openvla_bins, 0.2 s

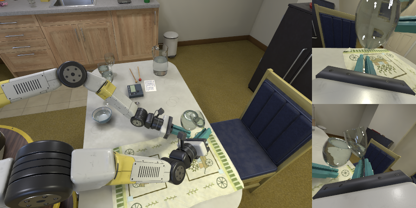R 218 119 710, 65 -37 66, 66 -15 -73, 8. L 161 154 839, 94 33 5, -21 69 -69, 9. Camera 752, 1 -71 -71

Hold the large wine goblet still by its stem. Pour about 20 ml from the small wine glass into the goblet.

103 142 115 139 114 141 13 128 128 128 128 128 128 15
